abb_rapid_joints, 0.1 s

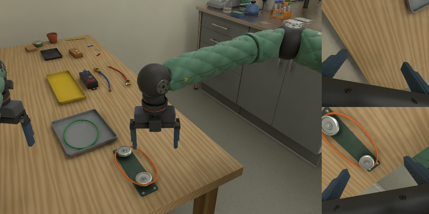R joints 94 10 -93 95 -87 87 -58, 701 198 135, 0 0 -100, -59 -80 0, 109. L joints 91 51 -86 68 88 -94 -29, 939 530 167, 0 0 -100, -72 -70 0, 110. Torso joints 586. Camera 203 571 651, 66 -53 -53, -62 -78 0
T_ROB_R: MoveAbsJ [93.7,10.1,-92.6,95.3,-87.2,87.4,-58.4], vmax, fine, tool0;
T_ROB_R: g_MoveTo 109.5;
T_ROB_L: MoveAbsJ [91.2,50.8,-86.0,68.2,88.3,-94.4,-28.5], vmax, fine, tool0;
T_ROB_L: g_MoveTo 110.0;
Set_torso [585.9];

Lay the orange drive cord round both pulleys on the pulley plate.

T_ROB_R: MoveAbsJ [95.4,10.1,-92.9,95.2,-85.6,87.3,-58.6], vmax, fine, tool0;
T_ROB_R: g_MoveTo 109.9;
T_ROB_L: MoveAbsJ [91.1,50.7,-86.1,68.2,88.3,-94.1,-28.5], vmax, fine, tool0;
Set_torso [589.5];
